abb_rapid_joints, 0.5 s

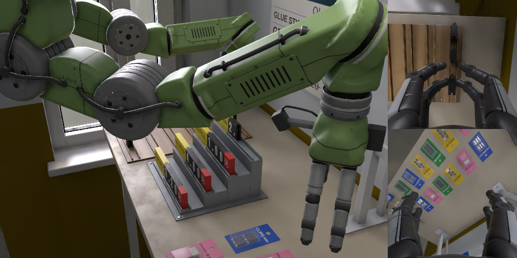R joints 49 -22 84 57 105 165 22, 337 -491 1051, 0 0 -100, 83 56 0, 126, tips 18 -74 147, 18 74 147, -18 74 147, -18 -74 147. L joints -15 32 20 39 126 113 -35, 631 121 912, 7 29 -96, 98 -22 0, 23, tips 19 19 146, 18 -19 147, -18 -12 145, -18 12 145. Torso joints 809. Base. Camera -81 -791 1429, 48 75 -46, 84 -55 -2
T_ROB_R: MoveAbsJ [49.0,-22.1,83.6,56.8,105.1,164.7,22.2], vmax, fine, tool0;
T_ROB_R: g_MoveTo 126.1;
T_ROB_R: Set_thumb [18.4,-73.8,146.7];
T_ROB_R: Set_index [18.4,73.7,146.7];
T_ROB_R: Set_middle [-18.4,73.7,146.7];
T_ROB_R: Set_ring [-18.4,-73.7,146.7];
T_ROB_L: MoveAbsJ [-15.4,32.5,19.9,39.4,126.0,112.8,-34.9], vmax, fine, tool0;
T_ROB_L: g_MoveTo 22.8;
T_ROB_L: Set_thumb [18.6,19.4,146.4];
T_ROB_L: Set_index [18.4,-19.5,146.7];
T_ROB_L: Set_middle [-18.4,-12.4,144.9];
T_ROB_L: Set_ring [-18.4,12.2,144.7];
Set_torso [809.4];
Set_base [0.0,0.0,0.0];

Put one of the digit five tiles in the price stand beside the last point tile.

T_ROB_R: MoveAbsJ [48.9,-22.1,83.5,56.8,105.1,164.7,22.2], vmax, fine, tool0;
T_ROB_R: Set_middle [-18.4,73.6,146.7];
T_ROB_L: MoveAbsJ [-24.0,22.6,37.3,43.9,111.9,135.5,-43.9], vmax, fine, tool0;
T_ROB_L: g_MoveTo 23.1;
T_ROB_L: Set_thumb [18.6,19.5,146.4];
T_ROB_L: Set_index [18.4,-19.8,146.4];
T_ROB_L: Set_middle [-18.4,3.3,137.3];
T_ROB_L: Set_ring [-18.4,-3.4,137.2];
Set_base [0.2,0.0,0.0];
